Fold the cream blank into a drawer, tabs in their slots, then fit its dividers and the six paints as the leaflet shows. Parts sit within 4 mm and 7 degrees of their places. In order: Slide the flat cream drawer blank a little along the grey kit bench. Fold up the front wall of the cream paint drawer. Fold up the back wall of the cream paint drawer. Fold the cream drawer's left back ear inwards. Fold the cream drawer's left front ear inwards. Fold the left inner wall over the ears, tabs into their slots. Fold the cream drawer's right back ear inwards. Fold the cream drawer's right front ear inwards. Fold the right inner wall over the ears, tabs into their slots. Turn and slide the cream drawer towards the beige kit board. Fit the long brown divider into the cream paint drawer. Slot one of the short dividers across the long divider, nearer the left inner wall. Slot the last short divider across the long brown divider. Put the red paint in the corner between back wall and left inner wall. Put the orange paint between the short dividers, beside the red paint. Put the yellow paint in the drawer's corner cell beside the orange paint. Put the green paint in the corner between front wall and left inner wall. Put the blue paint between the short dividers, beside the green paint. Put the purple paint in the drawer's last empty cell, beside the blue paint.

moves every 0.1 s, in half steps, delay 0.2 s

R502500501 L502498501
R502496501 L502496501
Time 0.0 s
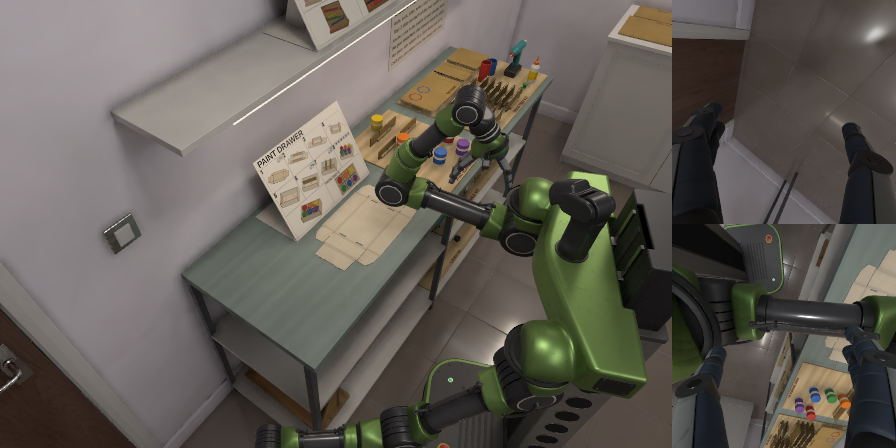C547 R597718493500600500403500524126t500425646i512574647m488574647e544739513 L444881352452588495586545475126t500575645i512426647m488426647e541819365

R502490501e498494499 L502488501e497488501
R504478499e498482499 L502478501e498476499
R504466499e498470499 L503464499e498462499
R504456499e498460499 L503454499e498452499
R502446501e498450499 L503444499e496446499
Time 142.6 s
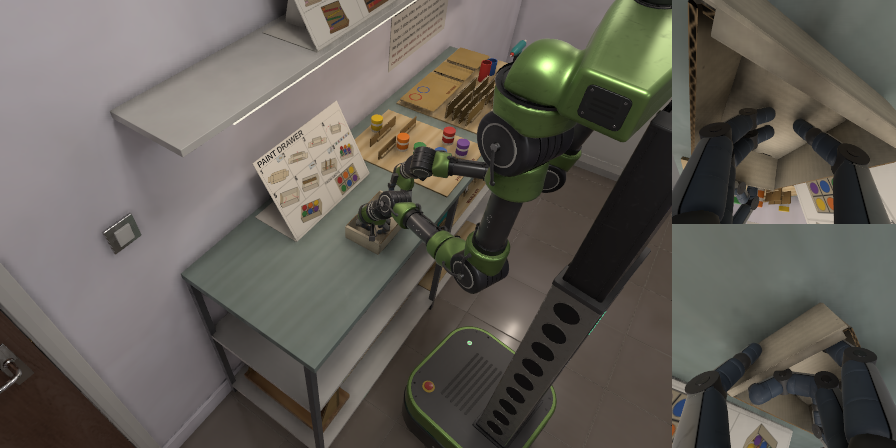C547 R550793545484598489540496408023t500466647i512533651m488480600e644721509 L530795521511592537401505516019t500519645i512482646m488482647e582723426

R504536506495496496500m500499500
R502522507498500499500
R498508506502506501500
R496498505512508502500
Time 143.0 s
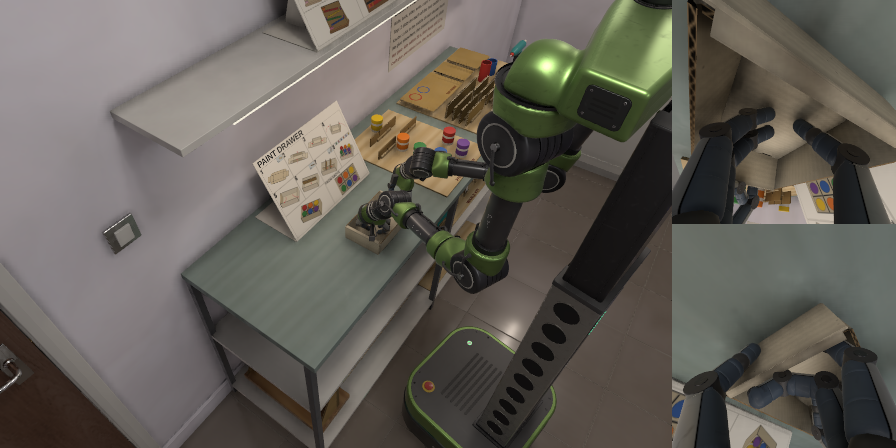C547 R550793545484598489539496408025t500465647i512534651m488480598e645721509 L530795521511592537401505516019t500519645i512482646m488482647e582723426

R494490504522508504500m500499501
R492488504533506508500m500499501
R490490503537502509500t500501500m500499502
R495496502531492507500m500500502 Li500485506
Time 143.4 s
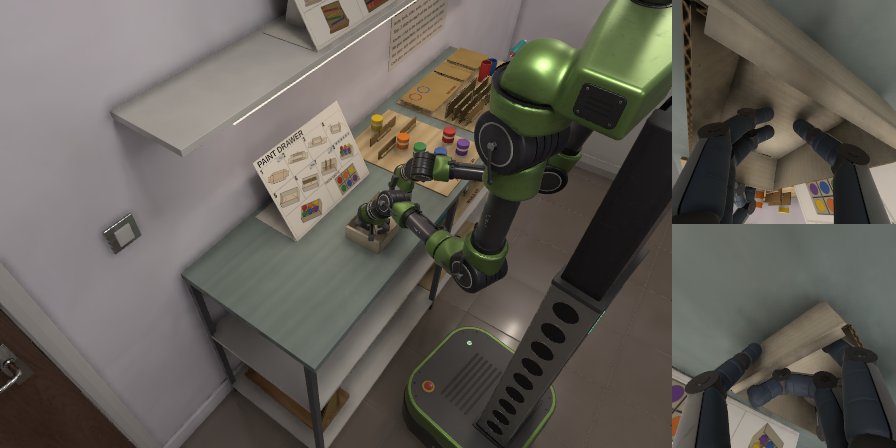C547 R549792546482598499535505406023t500466647i512534651m488479599e646722507 L530795521511592537401506516020t500519645i512481646m488482647e582723426

R500498506520480503500m500500502
R501498509510474497500m500500502 Li500486506
R503500510502472494500
R505500508498476493500i500497500m500500502
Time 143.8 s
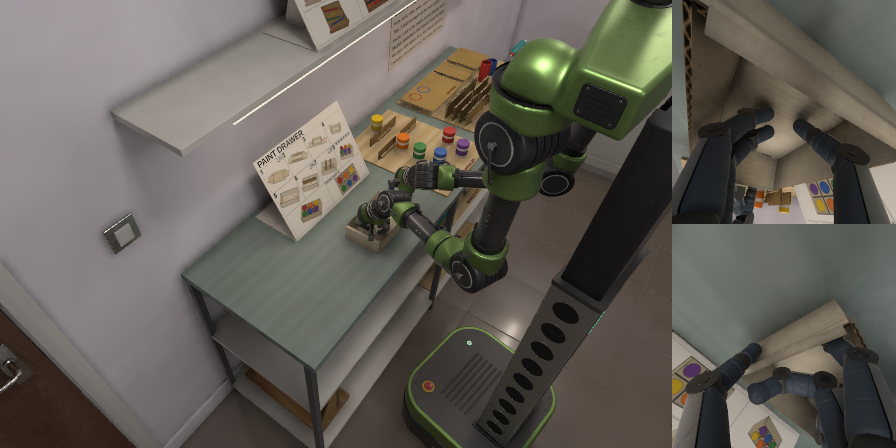C547 R549790546478596514540522411025t500466647i512537651m488479601e650722505 L530795521511592537401506516020t500519645i512481646m488482647e582723426

R504498508496480494500m500500502
Ri500495499m500500502 Li500487506
R505500504499488497500m500500502 Li500488506
Rm500500502 Li500490506
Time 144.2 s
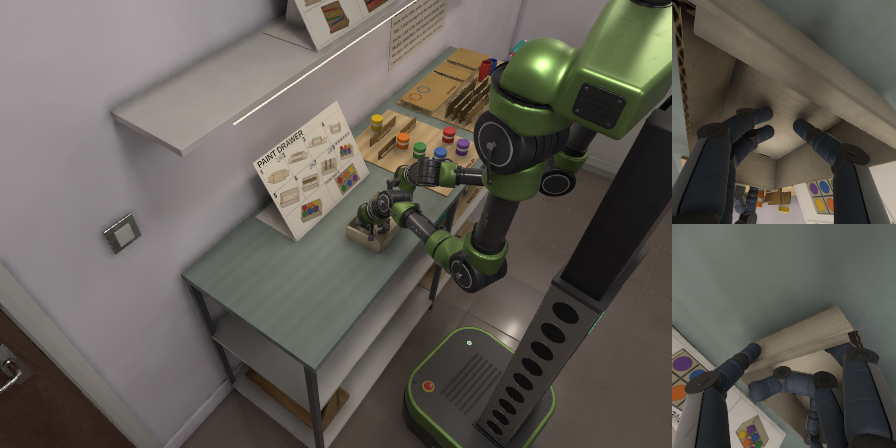C547 R549790547479597511549520415025t500465647i512537652m488479603e651723505 L530795521511592537401506516021t500519645i512479647m488482647e582723426

Ri500497500m500500502 Li500491506
Li500491506
R503500503499494496500 Li500492506
R502504505488496493500
R502508507477496492500 Li500493505
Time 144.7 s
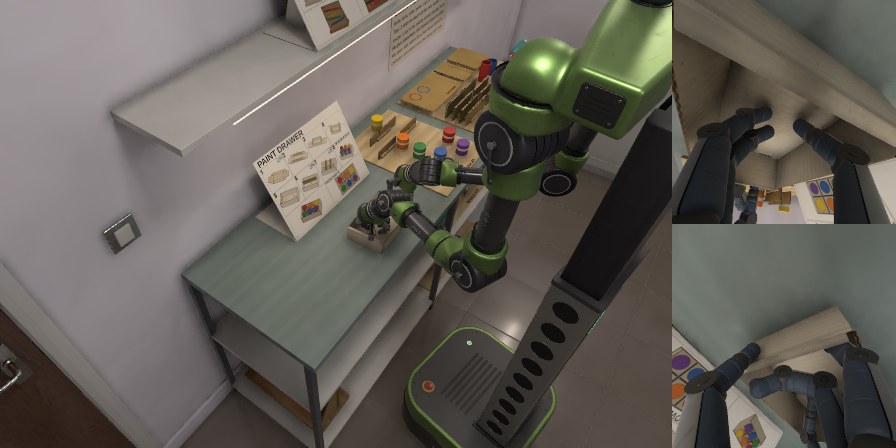C547 R549790547478597510550520416026t500465647i512537652m488479606e652723505 L530795522512592537401506516021t500519645i512479647m488482647e582723426

R502514505471494492500
R502518505473494492500 Li500493505
R505520504477494492500 Li500493505
R505522504482494491500 Li500494505
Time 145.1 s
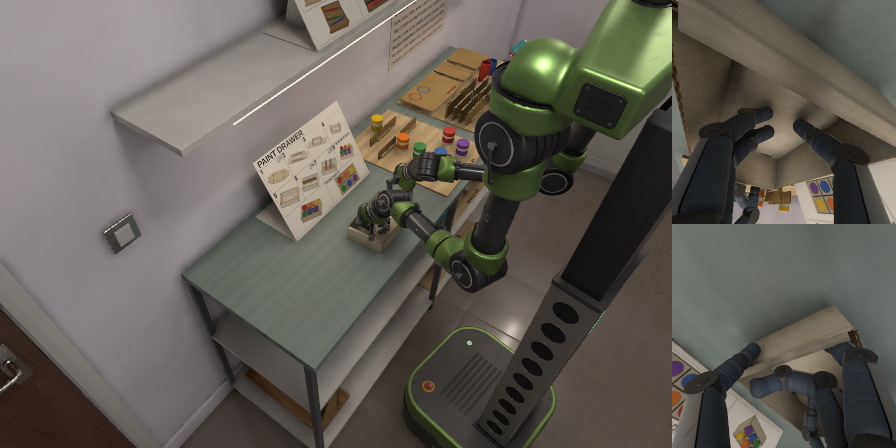C547 R549791547481598499551509414026t500464647i512537652m488479606e649722507 L530795521512592537401506516020t500519645i512480647m488482647e582723426

R503522503488494493500i500496500 Li500494504
R505524504489496494500i500497500m500501501
Rm500501503 Li500494504
R505522504m500501503 Li500494504
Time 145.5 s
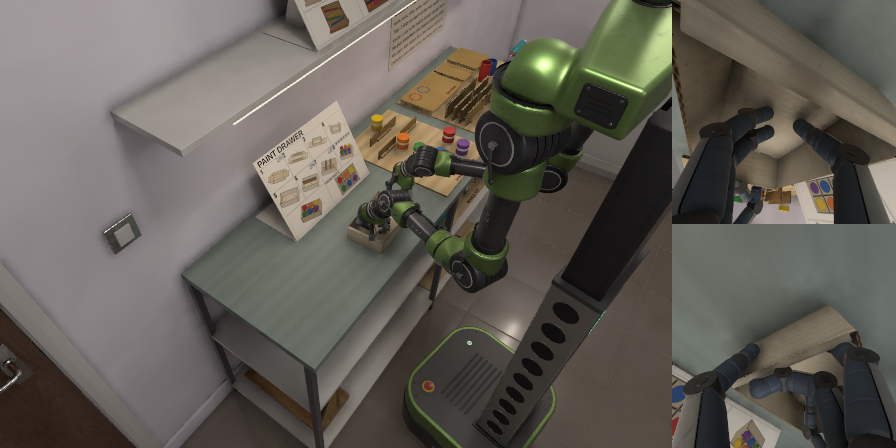C547 R549792547483598491551501414027t500464647i512538651m488479605e647722508 L530795521512592537401506516020t500519645i512480647m488482647e582723426

R505522504495494496500
Li500495504
hold
R505520504495496496500m500500502
R503510503495502496500m500500503 Li500496504
R501498504495512496500
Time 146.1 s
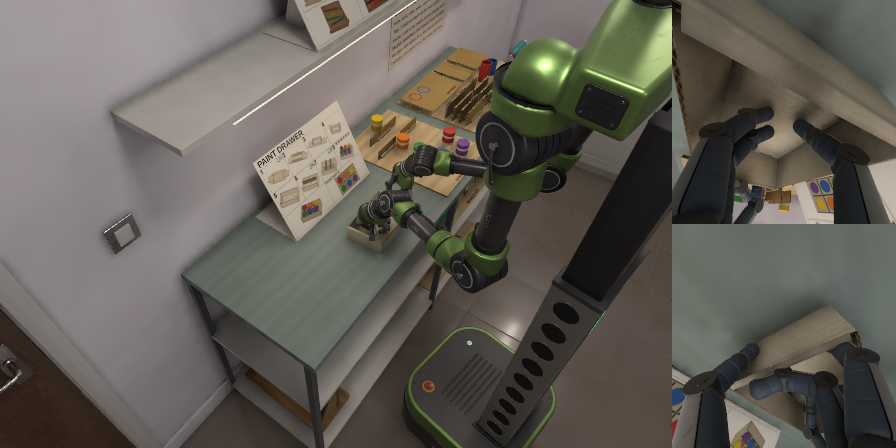C547 R549792547484598490551499414028t500463647i512538651m488479605e646722509 L530795521511592538401506515020t500519645i512481647m488482647e582723426

R501490504494522498500 L500528494
R501484503494532498500i500498500m500500503 L499514491
R502480501494542498500 L491480478i500497504
R501482498494550498500i500499500m500500499 L481440463i500497503
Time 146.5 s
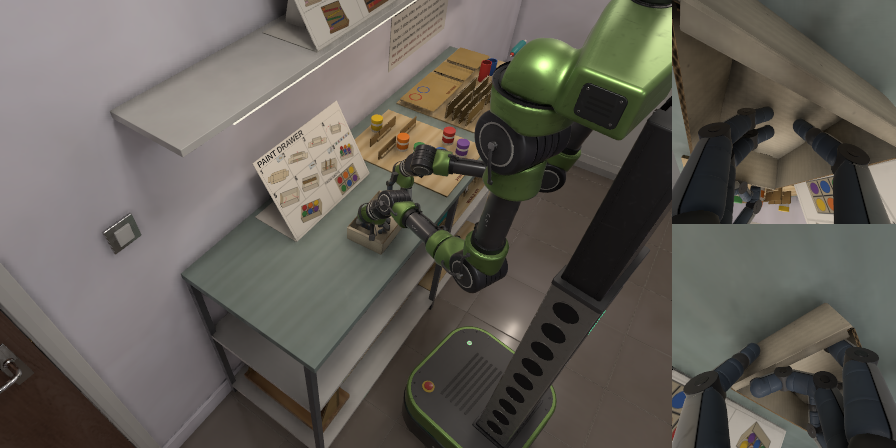C547 R550791547484598490543498410024t500466647i512536651m488479607e646722509 L530795521512592537401506516020t500519645i512480647m488482647e583723425

R501482496494554498500 L474402450i500498501
R504488495496538499500 L482412457i500503497
R506492496498520499500 Li500504497
Li500503497
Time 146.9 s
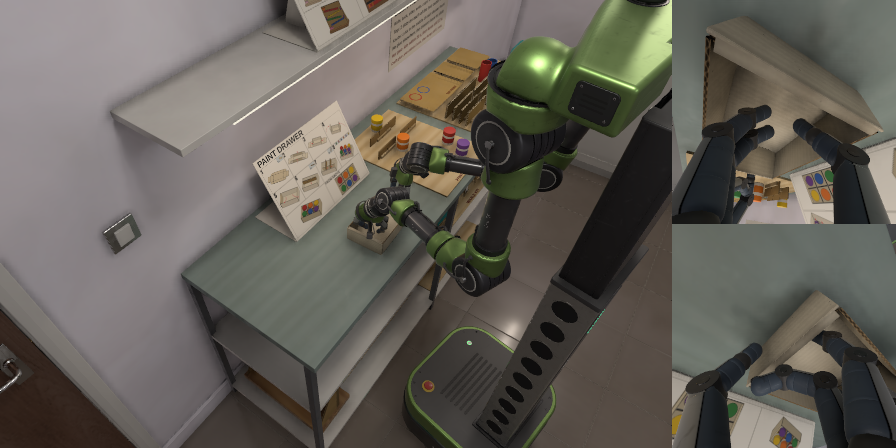C547 R549789548482598491519494402023t500467647i512536652m488479607e644722509 L527788517511592537401505515021t500519645i512478650m488482647e585723422

hold
hold
R500498500498508499500 L495474492
R502494501498520499500 L487448476498502499500
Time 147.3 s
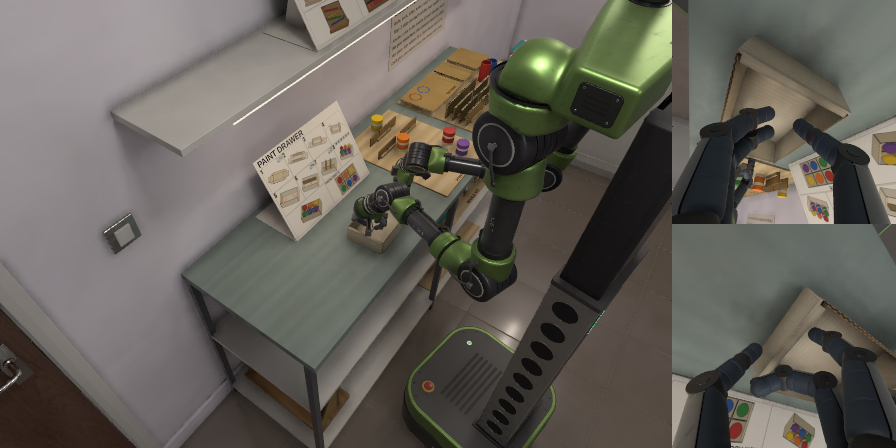C547 R550788547482598492510493401023t500467647i512536652m488479607e643721509 L526781514510592537401505515019t500519645i512482647m488482647e587723419

R503490499496534499500 L479418446498504499500
R503488497496546499500 L475406418498506499500
R503484497494554500500 L473400399500508500500
R503482499494556500500 L473400392500510500500
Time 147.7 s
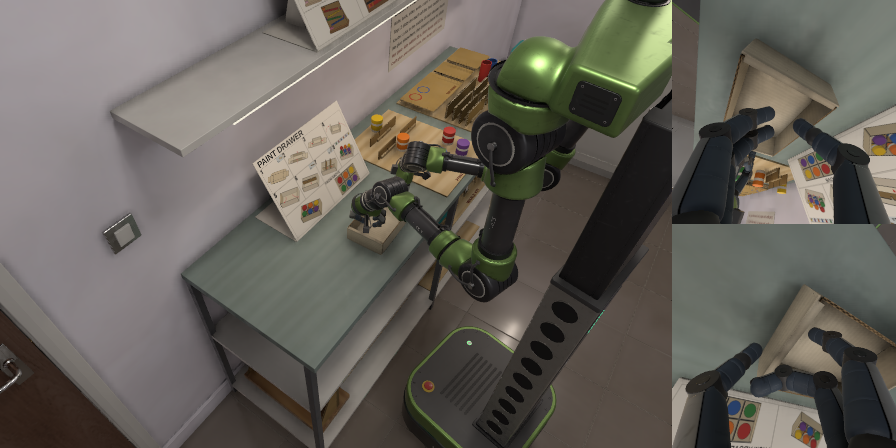C547 R550787548481598492497492400023t500467647i512536652m488479607e641721509 L524772508511593536402505517020t500519645i512482647m488482647e590723417

R503482499493558502500 L472400390500510500500
R503482499495556502500 L471396387500510500500
R503486499495548502500 L466382371500510500500
R503488499497536501500 L465374362500512500500
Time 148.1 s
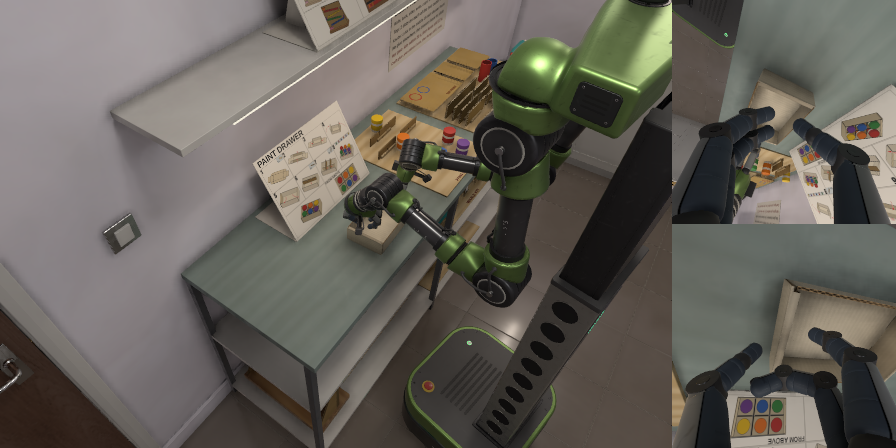C547 R550784547479598495468488406023t500467647i512536652m488479607e639720509 L519757492513593536402505521020t500519645i512482647m488482647e595722416

R502492501498522499500 L475404393
L488450440
hold
R503500499
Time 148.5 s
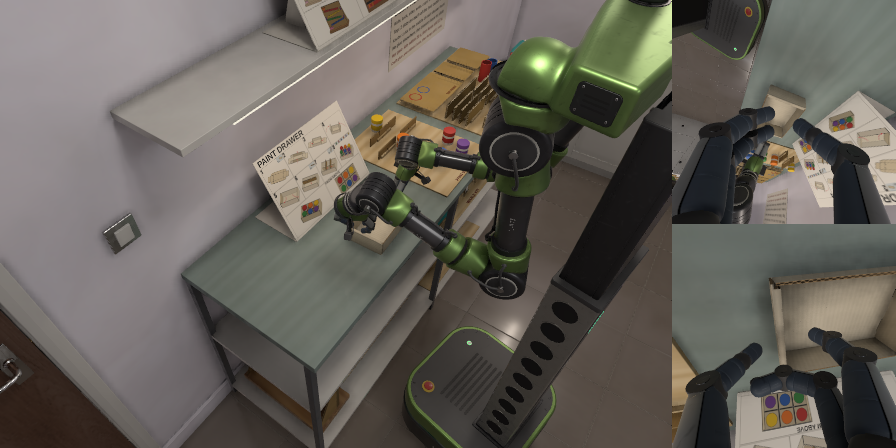C547 R550782548477597499446486417023t500467647i512536652m488479607e636719510 L513736470515592536404505527020t500519645i512482647m488482647e596722422

R503500499
hold
hold
R503500497
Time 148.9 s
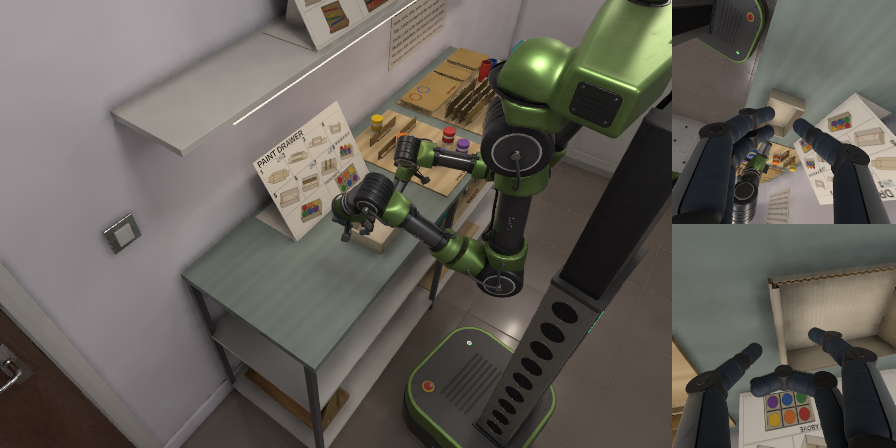C547 R550782548478597498446486417023t500467647i512536652m488479607e636719510 L513735469515592535404505527020t500519645i512482647m488482647e595722422

R505498498
R505498498
hold
hold
Rt500503499i500502499m500501503
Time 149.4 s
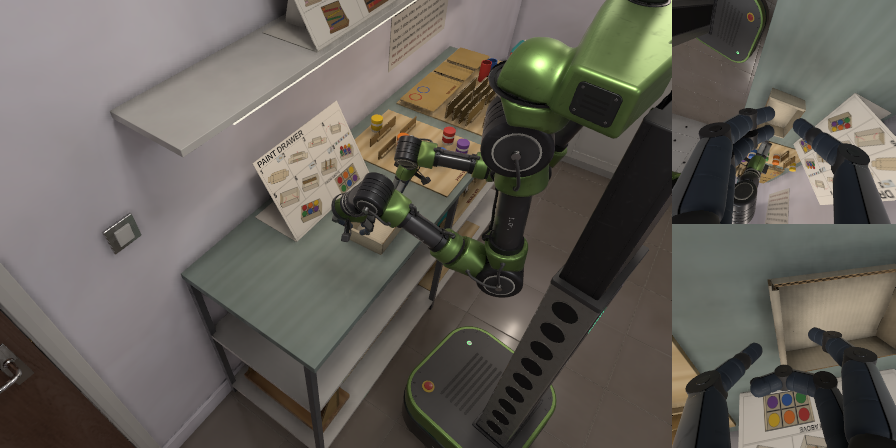C547 R550782547478597498446486417023t500467647i512536652m488479607e636719510 L513736469515592535404505527020t500519645i512482647m488482647e595722422

Rt500511499i500493499m500505508
Ri500492499
Rt500508499i500491498m500505507
Rm500506507
Ri500496498m500506507
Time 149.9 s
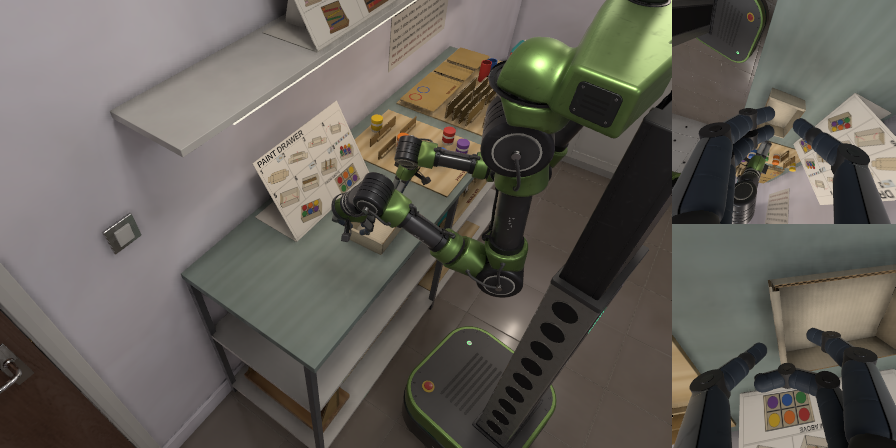C547 R550782547478597498446486417015t500474646i512532651m488482613e636719510 L513736469515592535404505527020t500519645i512482647m488482647e595722422

Ri500496498m500506507
Ri500496498m500507507
Ri500496498m500507506
Rm500507506
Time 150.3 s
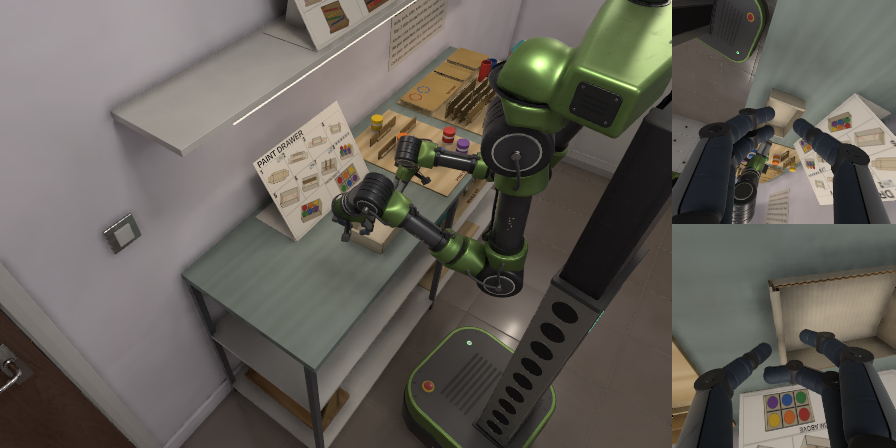C547 R550782547478597498446486417012t500478645i512525648m488488620e636719510 L513736469515592535404505527020t500519645i512482647m488482647e595722422

Rm500508506
Rm500508506
Rm500508505
Rm500508505
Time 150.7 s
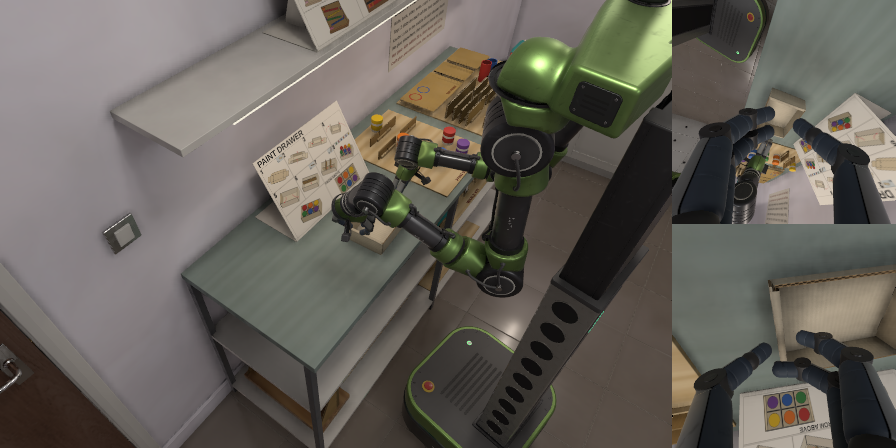C547 R550782547478597498446486417014t500478645i512521647m488496628e636719510 L513736469515592535404505527020t500519645i512482647m488482647e595722422

Rm500495500
Rm500507504
Rm500507504
Rm500509505
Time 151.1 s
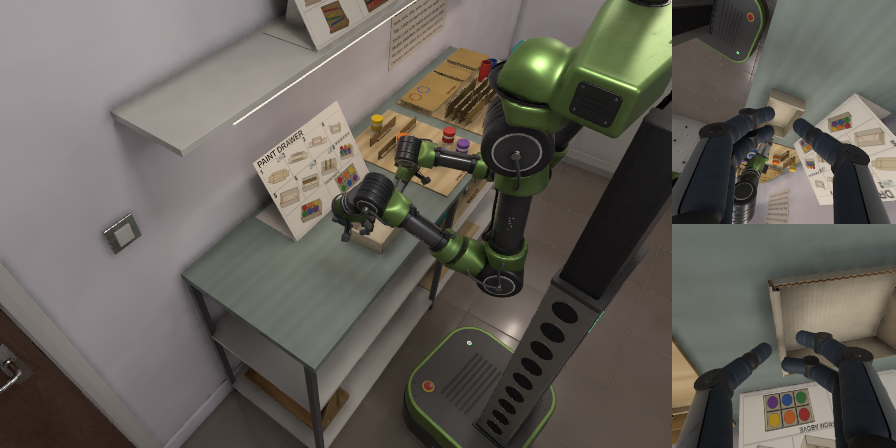C547 R550782547478597498446486417018t500478645i512521646m488504633e636719510 L513736469515592535404505527020t500519645i512482647m488482647e595722422

Rm500506504
Rm500504503
Rm500503503
Rm500503503
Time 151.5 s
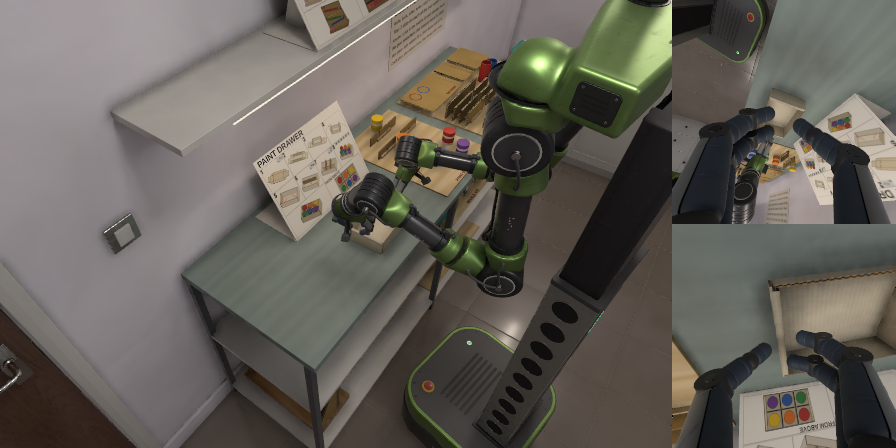C547 R550782547478597498446486417021t500478645i512521646m488510638e636719510 L513736469515592535404505527020t500519645i512482647m488482647e595722422

Rm500503502
Rm500503502
R503498499m500503502
Rm500503502
Rm500502502
Rm500502502
R503502499m500502502
R502514501504500501500m500503502
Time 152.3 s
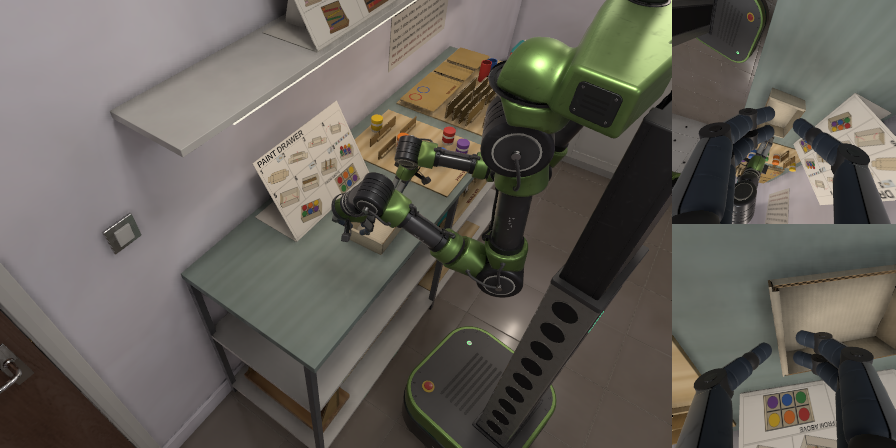C547 R550782547478597498446486417024t500478645i512521646m488518644e636719510 L513736469515592535404505527020t500519645i512482647m488482647e595722422

R500530500508500501500m500503502
R500544500513500500500
R501548498513500500500
R501536498
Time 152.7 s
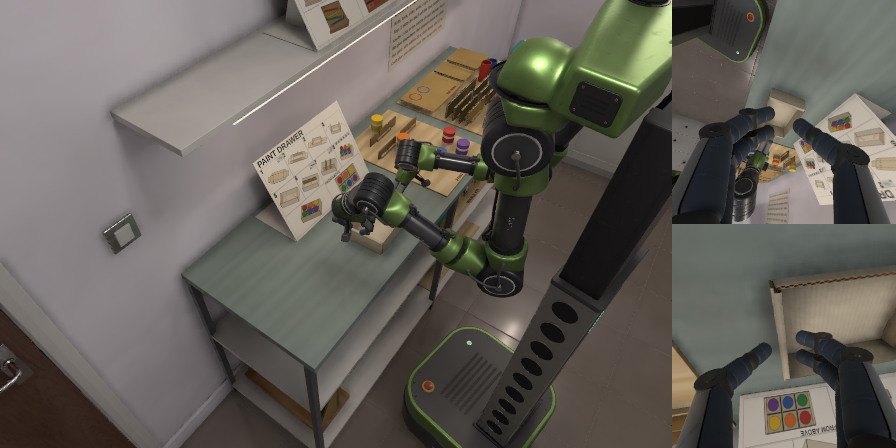C547 R550785547478597501446488417026t500478645i512521646m488520646e636719510 L513736469515592535404505527020t500519645i512482647m488482647e595722422

R501518498504500499500
hold
hold
hold
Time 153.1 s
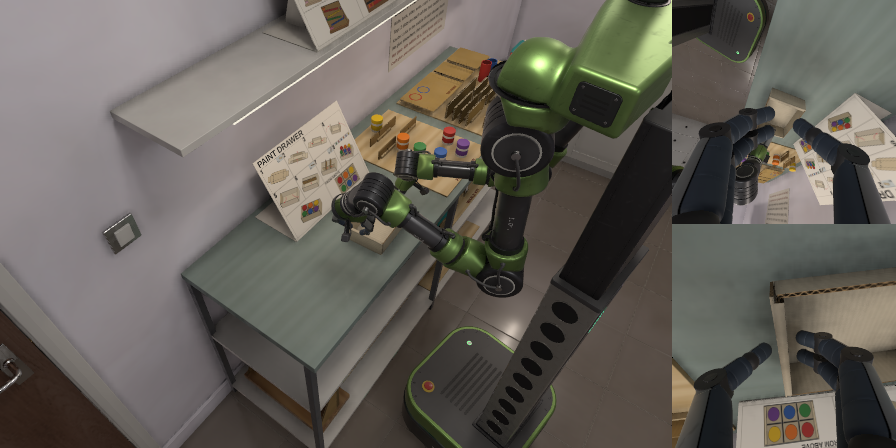C547 R550791547478597506446493416026t500478645i512521646m488521647e636719509 L513736469515592535404505527020t500519645i512482647m488482647e595722422

R503506499502500501500t500505500i500495500m500495500
R503512499504500501500
R503516499m500495500
R502512501t500505500i500495500m500495500
R502508501502502501500t500505500i500495500m500495500
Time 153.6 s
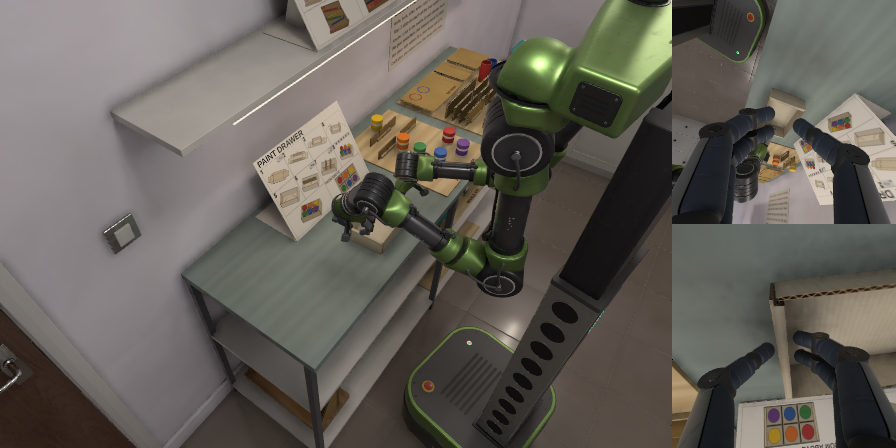C547 R550792547478597507446494416018t500482645i512517647m488517647e635719509 L513736469515592535404505527020t500519645i512482647m488482647e595722422

Ri500495500m500495500
R503502499t500505500i500495500m500495500
Rt500505500i500495500m500495500
Rt500499500i500495500m500499500
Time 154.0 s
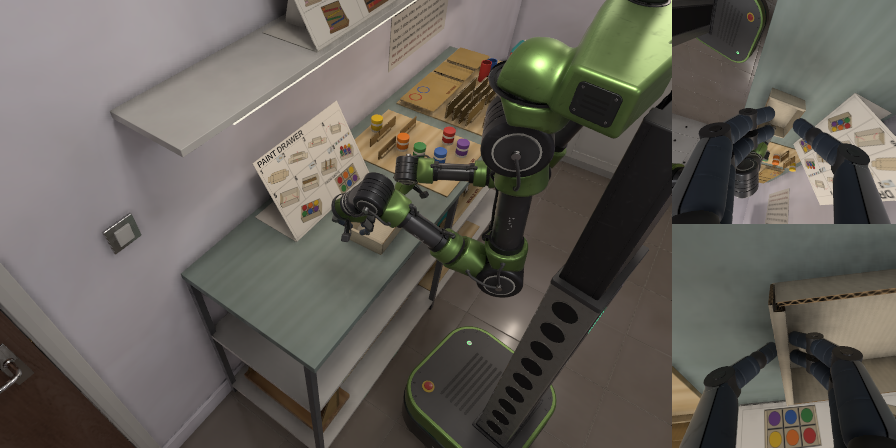C547 R550794547478597508445494417009t500486645i512513647m488513647e635719509 L513736469515592535404505527020t500519645i512482647m488482647e595722422

Rt500505498i500496498m500496498
Rt500511495i500493496m500492496
Rt500516493i500490495m500489495
R502496501
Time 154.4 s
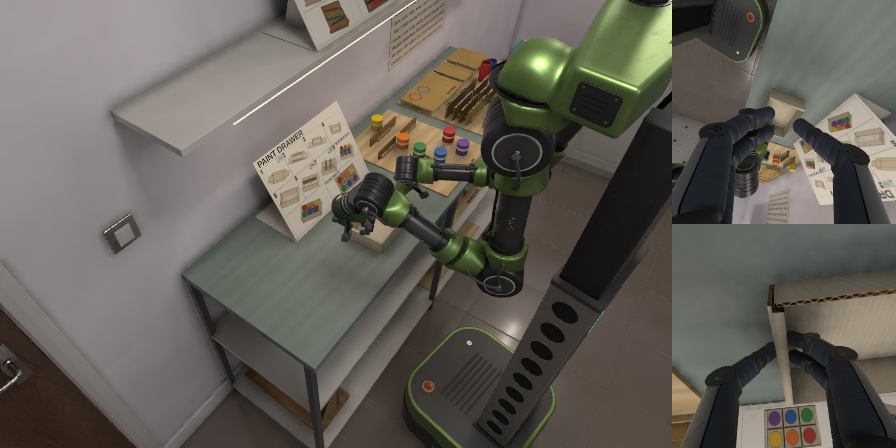C547 R550794547478597508445494417006t500487646i512510647m488511647e635719509 L513736469515592535404505527020t500519645i512482647m488482647e595722422

R500494506500496500500i500489496m500489496
R492494533500484500500
R483496564500470500500
R475498587500460500500
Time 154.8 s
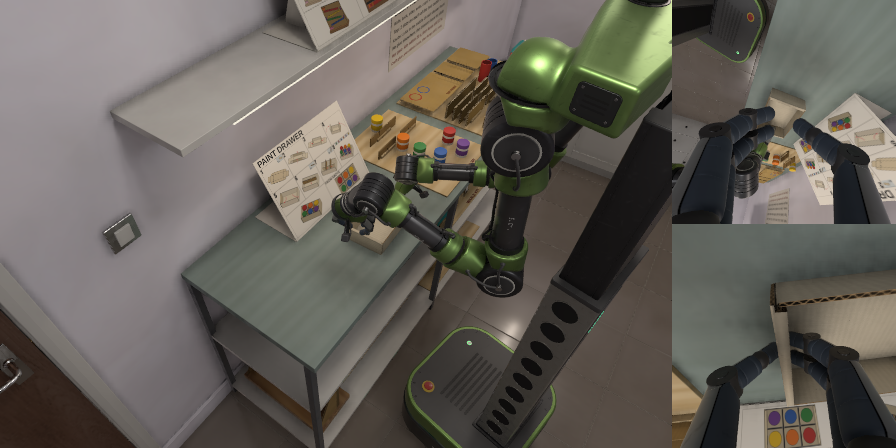C547 R550793549477597508447494415004t500489645i512510646m488510646e635719509 L513736468515592535404505527020t500519645i512482647m488482647e595722422

R471498596500456500500
R470498593502454501500
R470498589502454501500
R475498574502462501500
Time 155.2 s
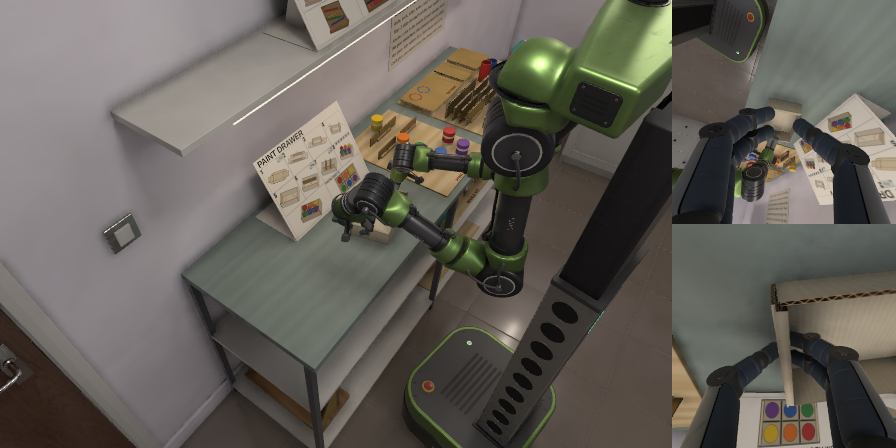C547 R544793564477597501470494405004t500489645i512510646m488510646e630717515 L513736469515592535404505527020t500519645i512482647m488482647e595722422

R481498557502470501500
R490496533 L503498499
hold
R501498503500498500500
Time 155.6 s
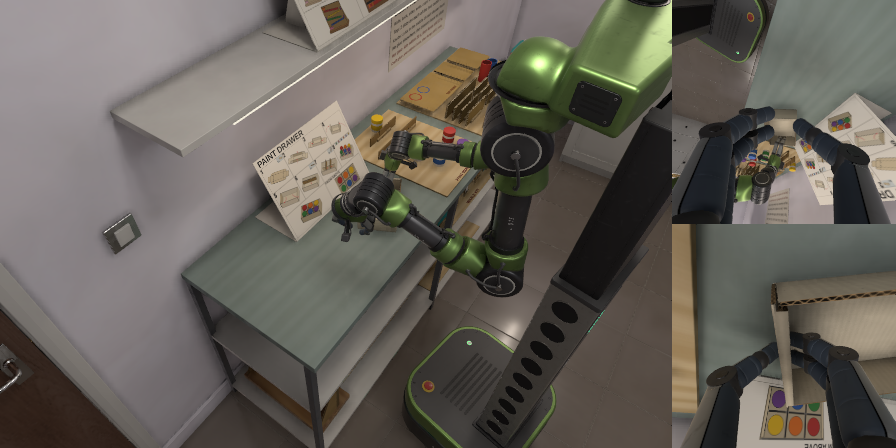C547 R541793574477597497488495401004t500489645i512510646m488510646e626714520 L513736469515592535404505527020t500519645i512482647m488482647e595722422

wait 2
R501500498t500510495i500492496m500491496
R501502498t500503499i500497499m500497499
R501500498t500499500i500501500m500501500
R503494499t500498500i500502500m500502500
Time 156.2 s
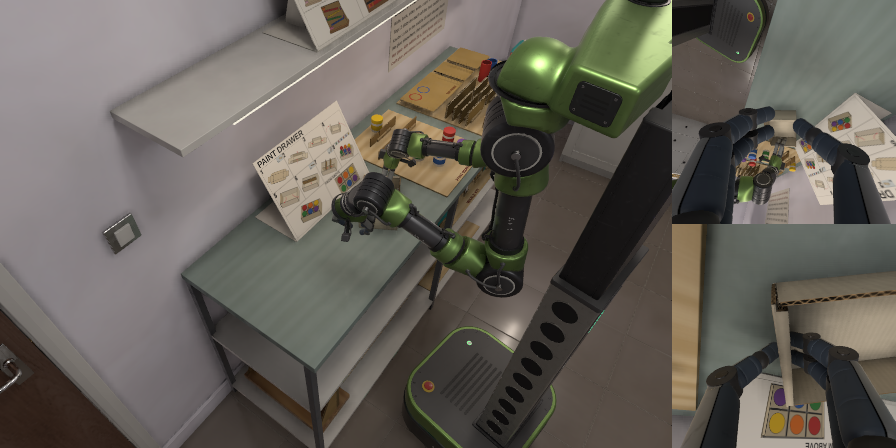C547 R540793575477597497490495401005t500488645i512510646m488510646e625714521 L513735469515592535404505527020t500519645i512482647m488482647e595722422

R503470499t500497500i500504500m500504500
R503446499t500496500i500504500m500504500
R503416499t500492500i500509500m500509500
R503402499i500507500m500507500
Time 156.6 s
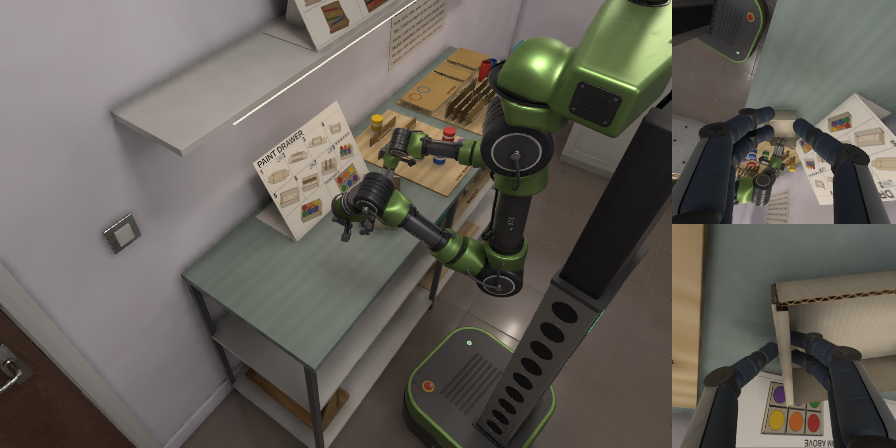C547 R540791575477597497490495401010t500486645i512513647m488513647e626714521 L513736469515592535404505527020t500519645i512482647m488482647e595722422

R502406501
R508426503499504504500
R539448516494530521500
R576460532489558541500
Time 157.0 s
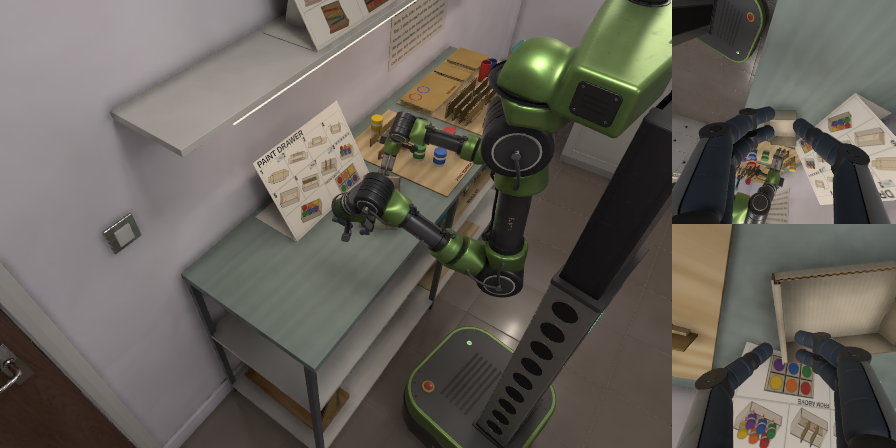C547 R540776575477597497490495401024t500479645i512520647m488520647e628715520 L513735469515592535404505527020t500519645i512482647m488482647e595722422

R606468543486580555500
R617470547484588560500
R615472546486590561500
R612474548486590561500
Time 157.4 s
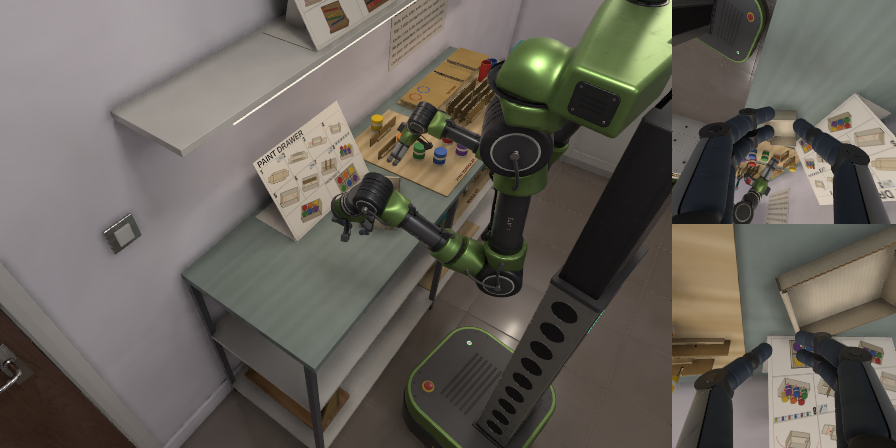C547 R554768582451587505455480413025t500478645i512521647m488521647e645721514 L513735469515592535404505527020t500519645i512482647m488482647e595722422

R609476546489590560500
R608476544489592560500
R608476544491592559500
R608478544491592559500
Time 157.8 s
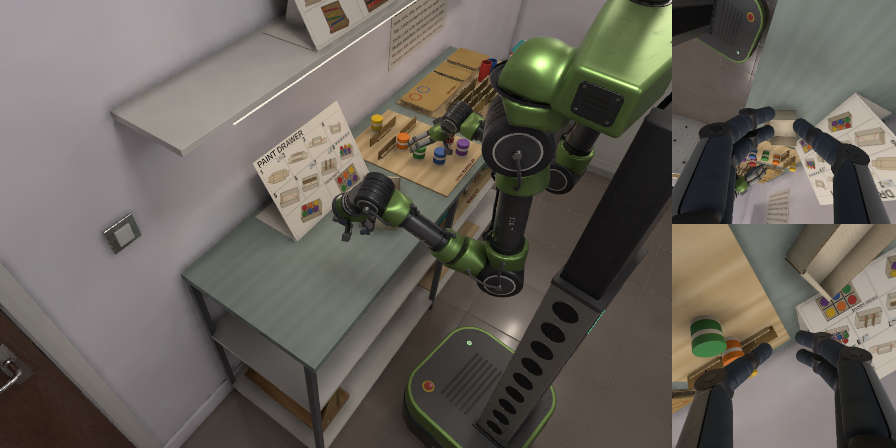C547 R573763591432566532429452448025t500478645i512521647m488521647e660723504 L513735469515592535404505527020t500519645i512482647m488482647e595722422

R605480545493592559500
R605480545493594559500
R603480544494594557500
R602482546494594557500
